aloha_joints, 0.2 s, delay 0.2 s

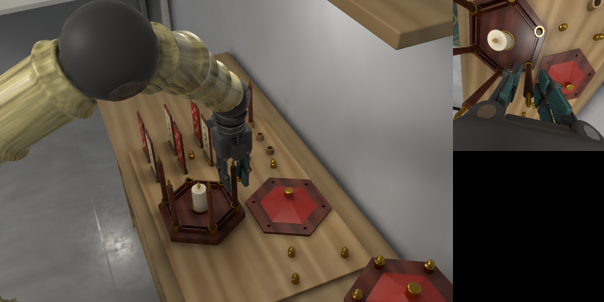R joints 128 29 26 101 -56 -48 -37, 758 -251 151, 0 0 -100, 97 -24 0, 32. Torso joints 642. Base. Camera 274 -974 974, 41 64 -65, 81 -58 -5
[2.237, 0.505, 0.448, 1.767, -0.971, -0.838, -0.648, 0.28, 0.642, 0.000, 0.000, 0.000]

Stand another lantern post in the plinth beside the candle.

[2.272, 0.520, 0.464, 1.773, -0.961, -0.880, -0.654, 0.28, 0.641, 0.000, 0.000, 0.000]
